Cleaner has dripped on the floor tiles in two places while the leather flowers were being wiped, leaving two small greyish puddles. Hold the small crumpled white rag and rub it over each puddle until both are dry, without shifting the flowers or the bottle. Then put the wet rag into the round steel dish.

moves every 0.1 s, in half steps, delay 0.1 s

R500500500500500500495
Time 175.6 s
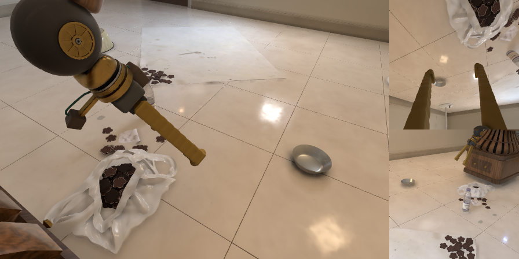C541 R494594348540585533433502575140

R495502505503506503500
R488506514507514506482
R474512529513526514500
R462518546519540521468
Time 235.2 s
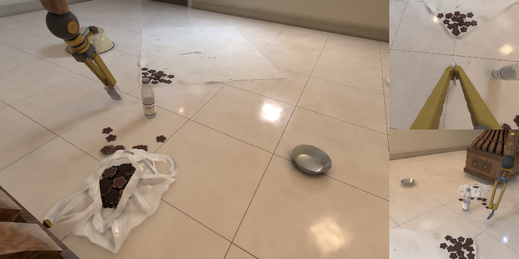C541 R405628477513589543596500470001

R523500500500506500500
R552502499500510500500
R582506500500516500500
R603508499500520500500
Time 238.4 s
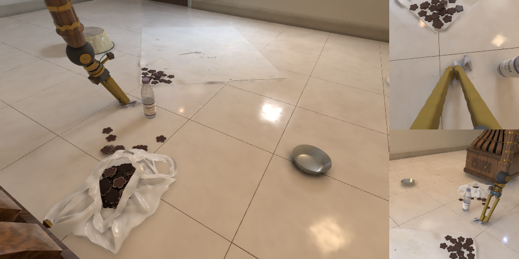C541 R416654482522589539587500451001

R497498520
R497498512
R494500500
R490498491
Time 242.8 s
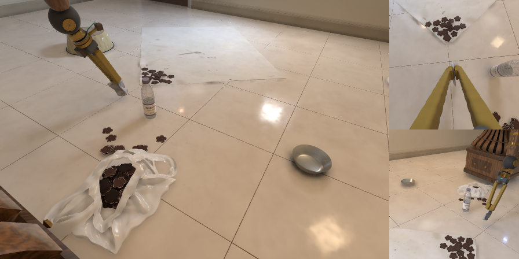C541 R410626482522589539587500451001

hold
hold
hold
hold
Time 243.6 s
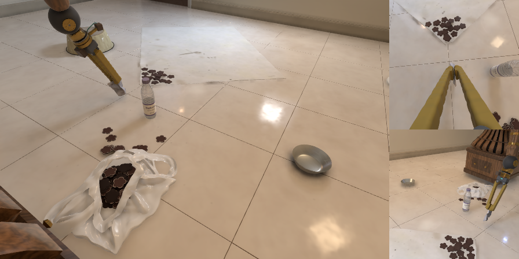C541 R410626482522589539587500451001

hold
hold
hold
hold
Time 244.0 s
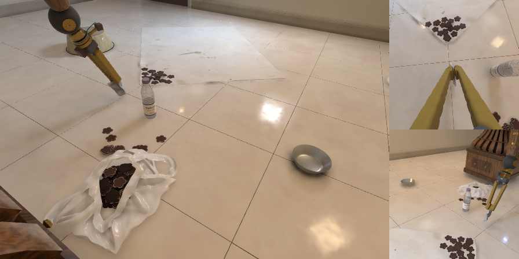C541 R410626482522589539587500451001

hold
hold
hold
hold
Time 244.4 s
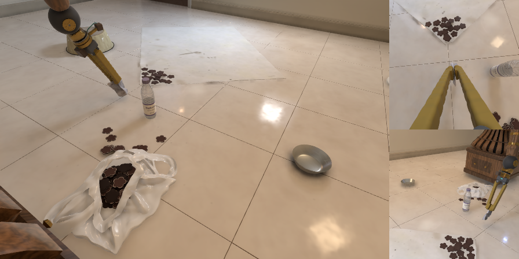C541 R410626482522589539587500451001

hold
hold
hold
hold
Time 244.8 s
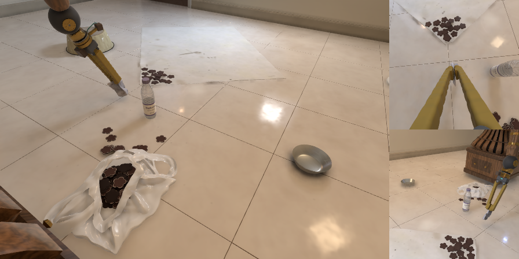C541 R410626482522589539587500451001

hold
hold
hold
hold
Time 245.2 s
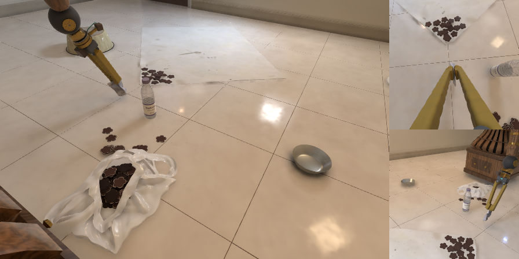C541 R410626482522589539587500451001

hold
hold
R505512512
R511526523
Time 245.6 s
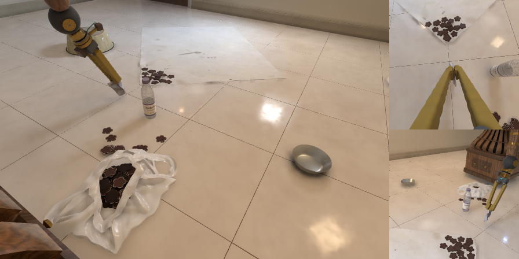C541 R411627484522589539587500451001

R522546526
R531558524
R544568505
R552570488
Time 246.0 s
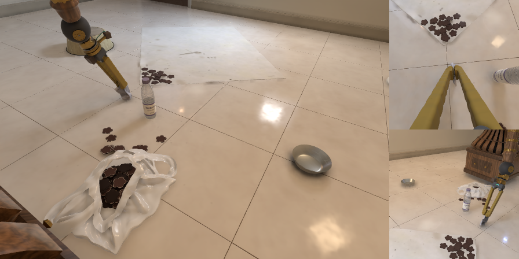C541 R419642487522590538587500451001

R552568480
R547558479
R538542487
R529530491
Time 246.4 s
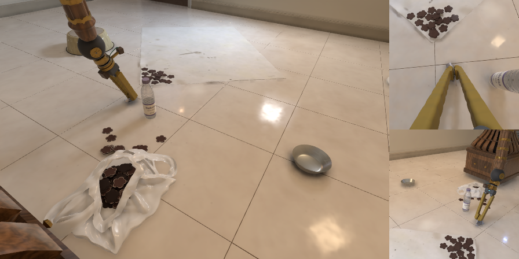C541 R428652483522590539587500451001

R521514499
R516504502
R508500500
R504500493
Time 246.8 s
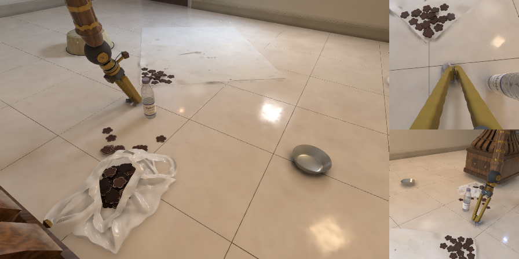C541 R431654483522589539587500451001

R500500485
R497500481
R495500478
R495498478
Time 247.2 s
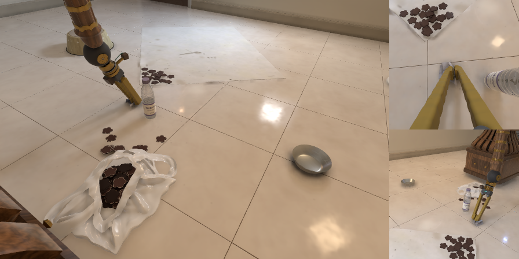C541 R431654479522589539587500451001

R498498483
R503500488
R509500498
R512498503
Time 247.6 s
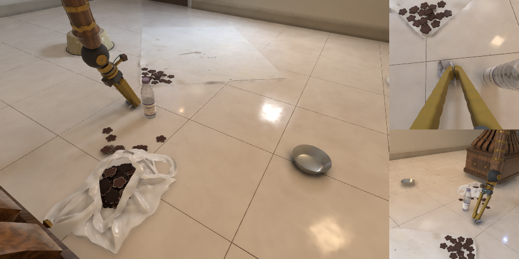C541 R431654477522589539587500451001

R515500508
R516500510
R514498510
R511500505
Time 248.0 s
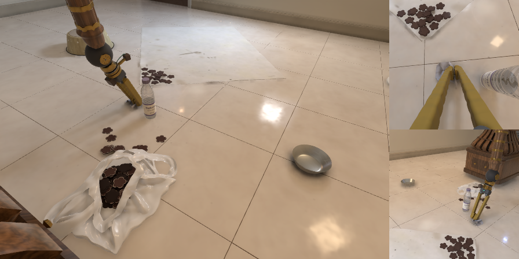C541 R434654479522589539587500451001

R507500496
R505498489
R501494486
R501488486
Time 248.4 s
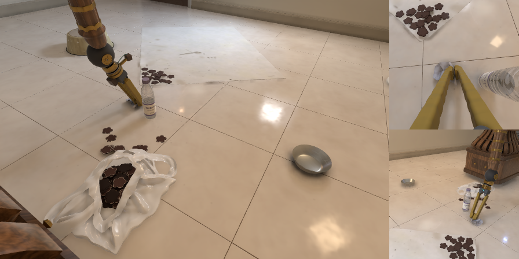C541 R435654477522589539587500451001

R506474493
R512460501
R517438515
R519420523
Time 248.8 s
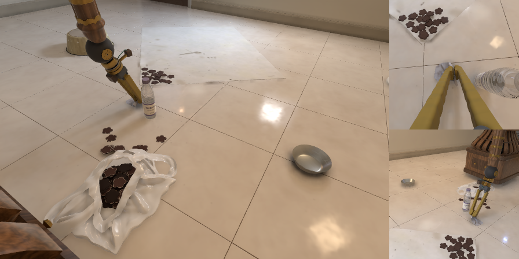C541 R438645477522589540587500451001

R519406532
R516404533
R514420528
R512444519
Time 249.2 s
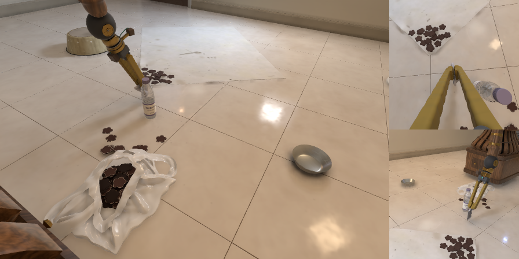C541 R441626484522589540587500451001

R506472510
hold
hold
hold
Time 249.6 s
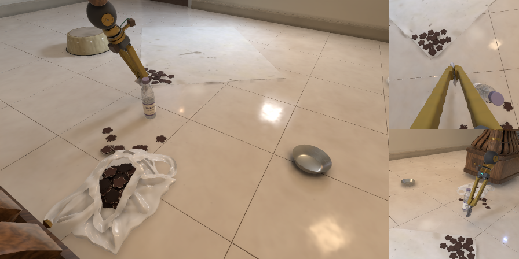C541 R442623485522589539587500451001

hold
hold
hold
hold
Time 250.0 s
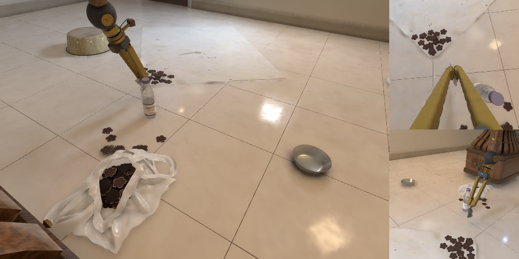C541 R442623485522589539587500451001

hold
hold
hold
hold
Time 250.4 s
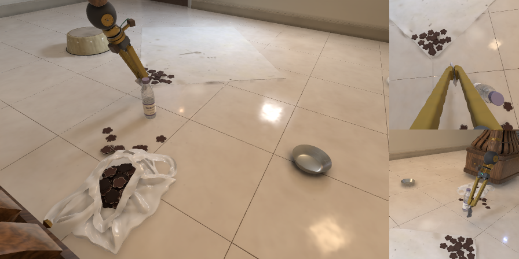C541 R442623485522589539587500451001

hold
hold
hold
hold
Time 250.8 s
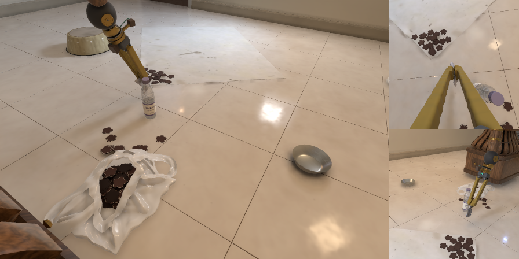C541 R442623485522589539587500451001

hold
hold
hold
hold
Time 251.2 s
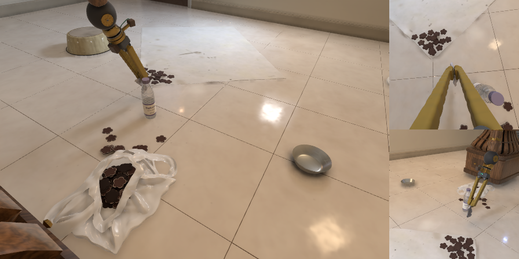C541 R442623485522589539587500451001

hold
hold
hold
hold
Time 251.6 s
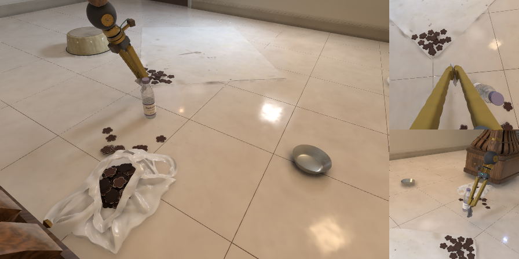C541 R442623485522589539587500451001

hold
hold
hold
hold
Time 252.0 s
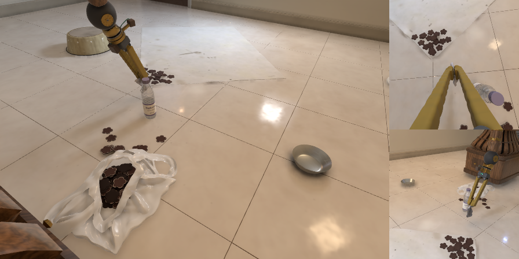C541 R442623485522589539587500451001

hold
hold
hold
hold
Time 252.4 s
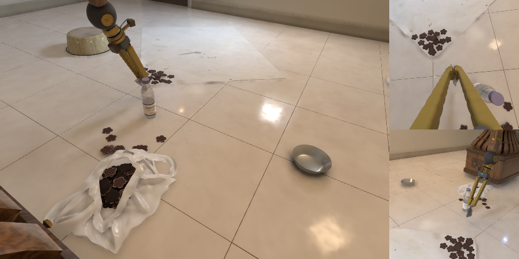C541 R442623485522589539587500451001

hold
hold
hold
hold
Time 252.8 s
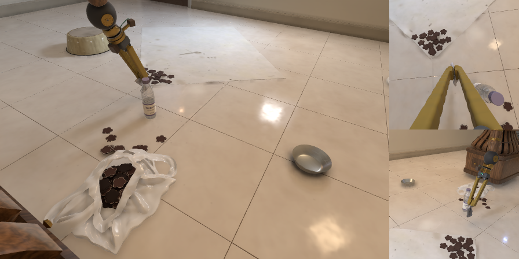C541 R442623485522589539587500451001

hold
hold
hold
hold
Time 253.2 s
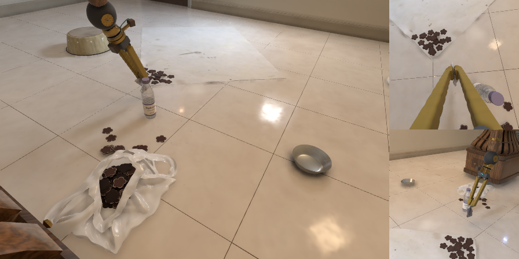C541 R442623485522589539587500451001

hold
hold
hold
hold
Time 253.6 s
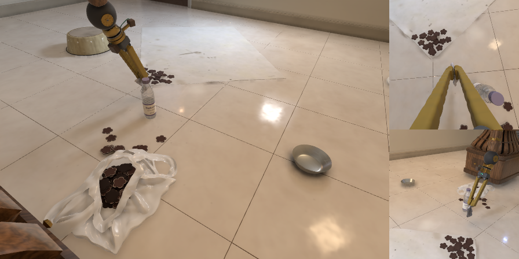C541 R442623485522589539587500451001

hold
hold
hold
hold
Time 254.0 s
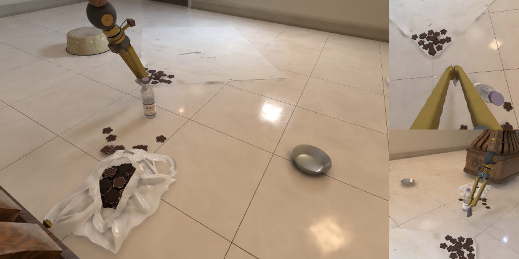C541 R442623485522589539587500451001

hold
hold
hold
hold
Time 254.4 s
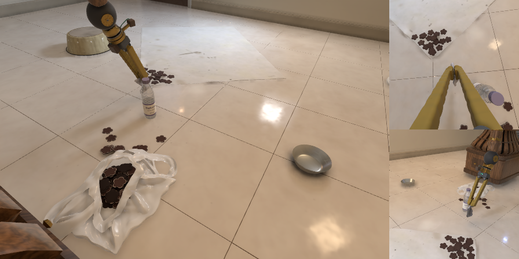C541 R442623485522589539587500451001

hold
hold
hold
R515492498500502500500
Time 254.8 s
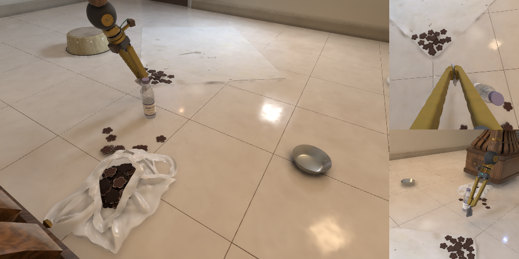C541 R442623485522589539587500451001

R534482496
R559470496500504500500
R578462493500506500500
R594458487500506500500
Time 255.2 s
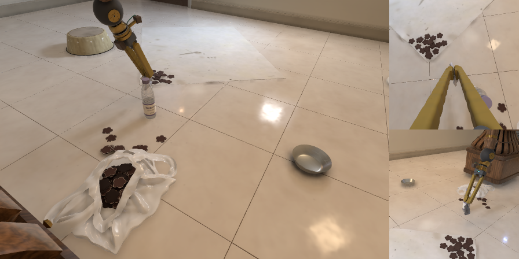C541 R453617484523589539586500449001

R599458482500506500500
R601464474500508500500
R600468470500508500500
R601474459499508498500
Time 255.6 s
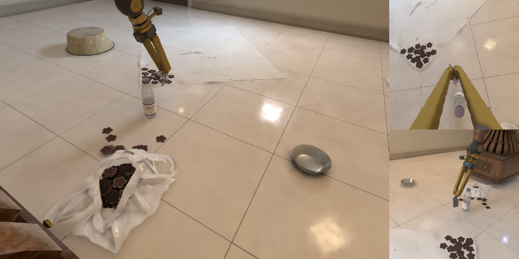C541 R478608478525589538583501444001

R600480455499508498500
R599486451500506500500
R596490446500506500500
R593494441499508498500
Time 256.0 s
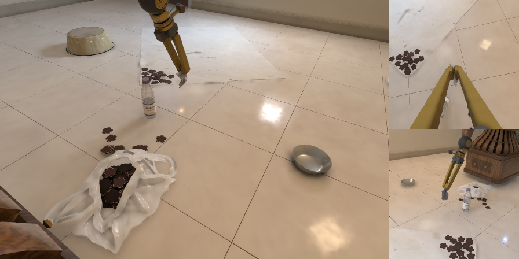C541 R497606469526589537581501441001

R592498438499508498500
R594500437500508498500
R593500435500508498500
R590502436500508500500
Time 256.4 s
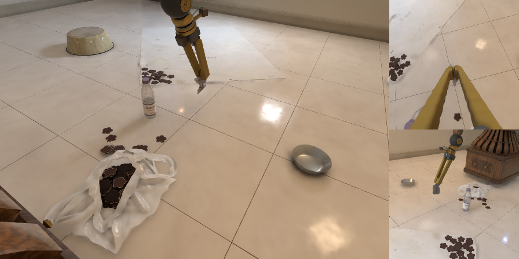C541 R520606454529589535577500436001

R592504438500506500500
R592504437499506498500
R591506434499508498500
R591506434500508498500
